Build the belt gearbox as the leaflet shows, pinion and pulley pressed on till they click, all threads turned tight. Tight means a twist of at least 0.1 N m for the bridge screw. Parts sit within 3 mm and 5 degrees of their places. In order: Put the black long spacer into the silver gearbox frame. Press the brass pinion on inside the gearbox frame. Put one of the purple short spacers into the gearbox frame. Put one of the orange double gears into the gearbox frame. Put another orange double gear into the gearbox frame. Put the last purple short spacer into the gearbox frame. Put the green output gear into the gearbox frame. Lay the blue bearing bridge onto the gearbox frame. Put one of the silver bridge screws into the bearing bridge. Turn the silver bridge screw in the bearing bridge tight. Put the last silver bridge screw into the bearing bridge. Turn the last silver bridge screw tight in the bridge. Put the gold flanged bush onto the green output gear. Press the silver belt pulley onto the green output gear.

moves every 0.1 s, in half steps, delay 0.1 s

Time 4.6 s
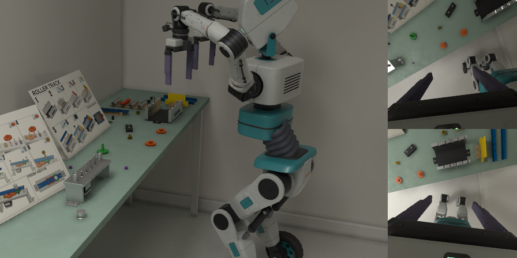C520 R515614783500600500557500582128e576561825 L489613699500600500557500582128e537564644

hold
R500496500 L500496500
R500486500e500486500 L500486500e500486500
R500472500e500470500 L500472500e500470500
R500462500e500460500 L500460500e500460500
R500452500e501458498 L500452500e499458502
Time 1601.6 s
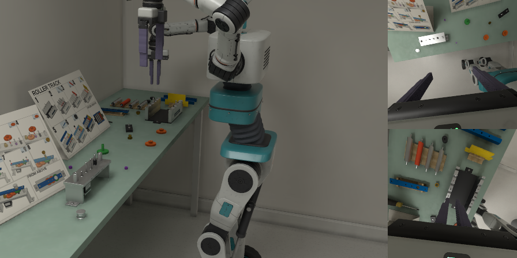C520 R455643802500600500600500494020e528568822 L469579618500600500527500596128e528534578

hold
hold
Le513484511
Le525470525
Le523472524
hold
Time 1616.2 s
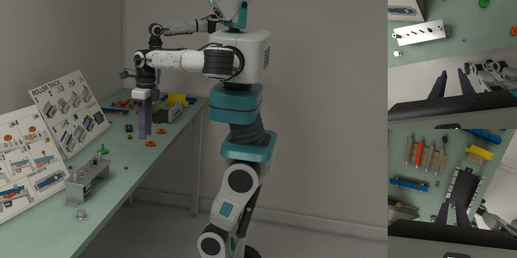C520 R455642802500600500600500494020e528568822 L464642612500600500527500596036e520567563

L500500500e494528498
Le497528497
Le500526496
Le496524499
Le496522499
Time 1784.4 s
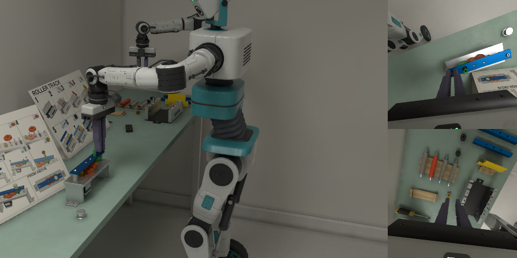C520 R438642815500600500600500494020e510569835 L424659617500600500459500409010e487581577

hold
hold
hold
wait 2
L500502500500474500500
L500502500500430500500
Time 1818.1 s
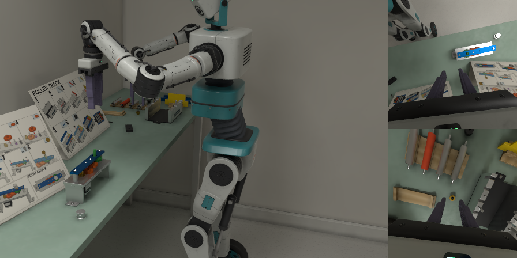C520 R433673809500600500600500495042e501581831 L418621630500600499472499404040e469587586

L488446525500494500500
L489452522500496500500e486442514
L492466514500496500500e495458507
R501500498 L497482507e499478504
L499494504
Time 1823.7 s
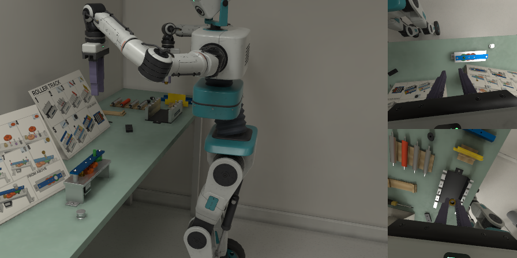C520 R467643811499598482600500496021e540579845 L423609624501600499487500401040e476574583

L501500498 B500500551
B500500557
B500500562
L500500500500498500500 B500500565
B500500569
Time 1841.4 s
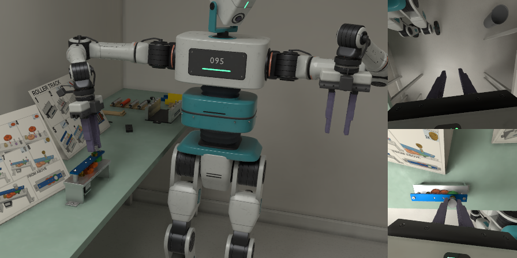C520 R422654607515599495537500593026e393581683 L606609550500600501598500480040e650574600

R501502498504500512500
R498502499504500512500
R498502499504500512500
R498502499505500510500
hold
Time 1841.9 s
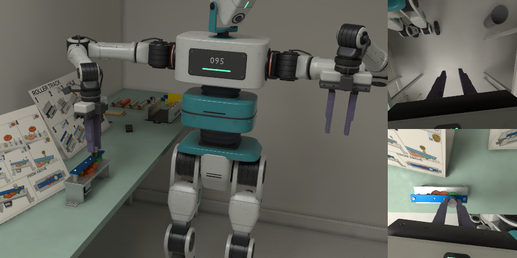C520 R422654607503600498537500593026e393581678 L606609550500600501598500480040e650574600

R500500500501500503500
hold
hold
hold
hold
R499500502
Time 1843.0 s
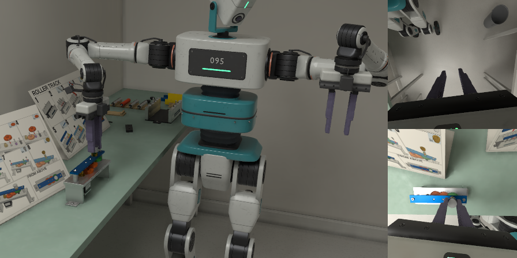C520 R422654607500600500537500593026e393580676 L606609550500600501598500480040e650574600

R500504500
R502510501
R502514501
R501516503
R499518502
R499522502
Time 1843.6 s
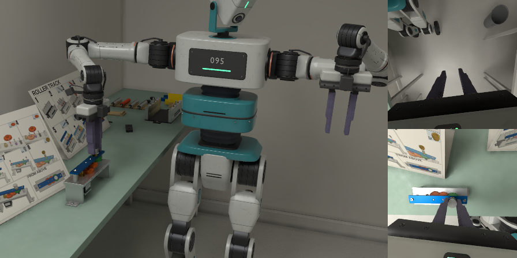C520 R422656607500600499536501593026e393581676 L606609550500600501598500480040e650574600

R501524503
hold
hold
R501512503
R501502503
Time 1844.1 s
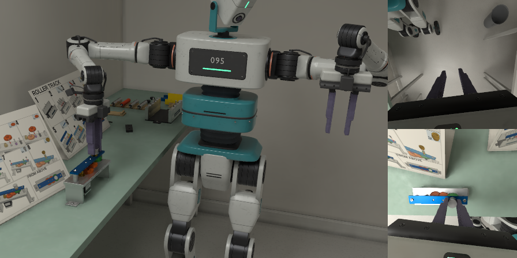C520 R422656607500600499537501593026e393581676 L606609550500600500598500480040e650574601

R501494503
R501490503
R501490503
hold
hold
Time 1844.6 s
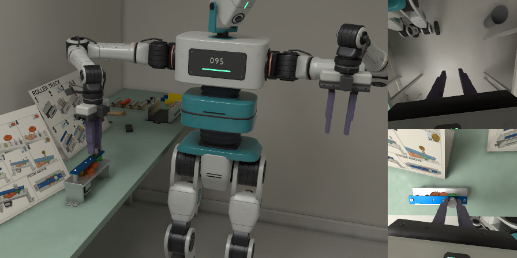C520 R422656607500600499537501593026e393581677 L606609549500600501598500480040e650574600

R502500501
R502504501
R502506501
hold
hold
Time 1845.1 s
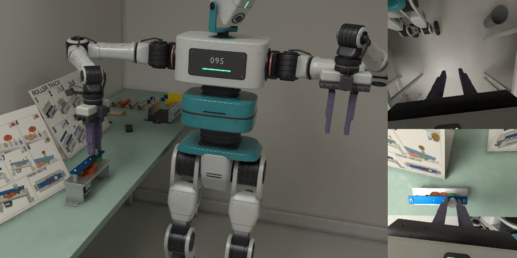C520 R422656607500600500537500593026e393581676 L606609550500600501598500480040e650574600

R502502501501500498510
hold
hold
R502502501
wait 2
R500484500
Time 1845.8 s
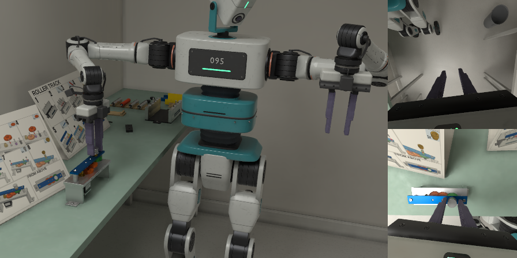C520 R422657607501600500536500593036e393581676 L606609550500600501598500480040e650574600

R499466504500500500540
R492452521500500500540
R482442540500500500540
R476438555500500500540
R476438562500500500540
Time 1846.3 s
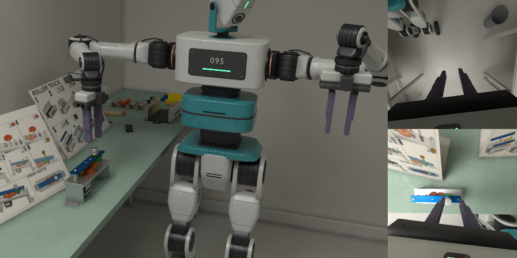C520 R419645613501600499537500593057e393581683 L606609550500600501598500480040e650574600

R479446560502500501522
R480454552
R486468537e511514528
R491480522e507512516
Re500506504
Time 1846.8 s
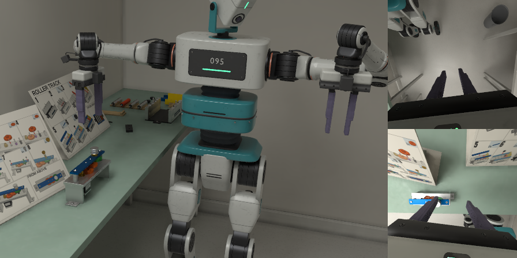C520 R414632627500600499536501593090e396584697 L606609550500600501598500480040e650574600

R499498502
hold
hold
hold
hold
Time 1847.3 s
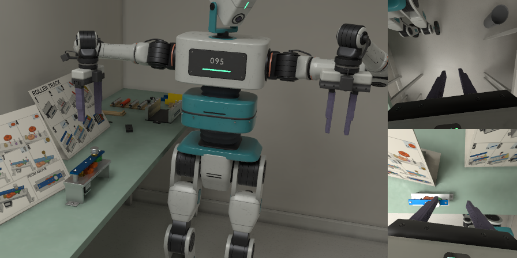C520 R414632628500600500536500593090e396584698 L606609550500600501598500480040e650574600

hold
hold
hold
hold
hold
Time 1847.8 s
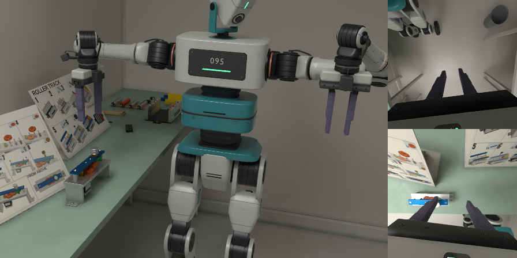C520 R414632627500600500537500593090e396584698 L606609550500600501598500480040e650574600

done
